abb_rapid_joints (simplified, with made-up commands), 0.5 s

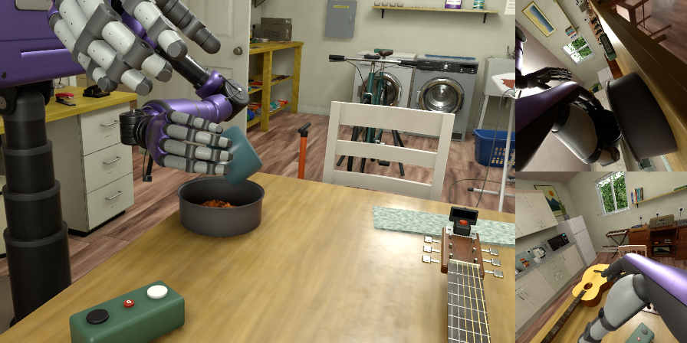R joints 128 59 -107 140 -127 107 -9, 701 -436 442, 77 12 -62, 15 -99 0, 168, tips 26 -19 216, 37 182 218, 7 183 219, -22 184 213, -49 181 180. L joints 54 27 -102 130 -50 -77 13, 606 -21 147, 99 11 -10, -13 97 -22, 114, tips 29 -11 218, 37 -151 220, 7 -151 220, -22 -145 213, -48 -149 191. Torso joints 405. Camera 973 -1027 488, -26 91 -32, 96 29 4
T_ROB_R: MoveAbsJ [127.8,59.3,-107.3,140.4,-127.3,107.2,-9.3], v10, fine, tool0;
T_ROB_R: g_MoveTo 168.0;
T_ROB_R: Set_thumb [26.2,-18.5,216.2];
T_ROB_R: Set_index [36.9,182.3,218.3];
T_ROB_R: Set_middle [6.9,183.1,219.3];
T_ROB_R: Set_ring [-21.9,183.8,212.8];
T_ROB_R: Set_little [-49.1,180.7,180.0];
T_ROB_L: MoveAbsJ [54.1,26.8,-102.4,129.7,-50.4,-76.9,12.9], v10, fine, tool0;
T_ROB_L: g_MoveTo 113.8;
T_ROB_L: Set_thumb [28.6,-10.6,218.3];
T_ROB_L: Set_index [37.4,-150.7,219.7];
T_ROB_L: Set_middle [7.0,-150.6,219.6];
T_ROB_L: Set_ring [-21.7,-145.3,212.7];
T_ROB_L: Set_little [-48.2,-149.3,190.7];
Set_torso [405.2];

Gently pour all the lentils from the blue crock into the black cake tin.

T_ROB_L: MoveAbsJ [53.9,25.4,-94.0,133.0,-35.3,-81.5,16.4], v80, fine, tool0;
T_ROB_L: g_MoveTo 98.8;
T_ROB_L: Set_thumb [27.3,-36.3,217.3];
T_ROB_L: Set_index [37.0,-138.7,219.7];
T_ROB_L: Set_middle [6.9,-141.5,218.5];
T_ROB_L: Set_ring [-21.7,-145.1,212.7];
